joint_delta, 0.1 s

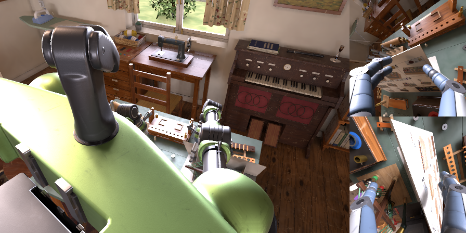R joints -28 67 9 18 -112 29, 604 85 247, 0 0 -100, 100 0 0, 126, tips 0 -75 146, 12 74 147, -12 74 147. L joints 25 4 115 18 -100 50, 539 427 275, 55 49 -67, -1 -80 -60, 64, tips 0 41 145, 12 -40 146, -12 -40 146. Torso joints 730. Base. Camera -132 -268 1133, 63 44 -64, 60 -80 3

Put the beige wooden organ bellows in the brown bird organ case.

R500508483499509497500 L598468531563535607499t500500500i500501500m500501500
